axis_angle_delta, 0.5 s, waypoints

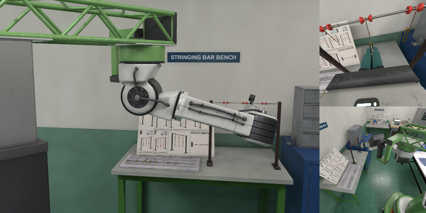R 1023 51 1054, 77 59 -26, 61 -79 0, 7. Base. Camera -325 -743 1337, 69 71 -14, 71 -70 0

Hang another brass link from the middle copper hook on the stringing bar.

position: 0.9 0.5 0.1; rotation: 0.21 0.32 -0.92 0.2; gripper: 0.0
base: 0.0 0.0 0.0
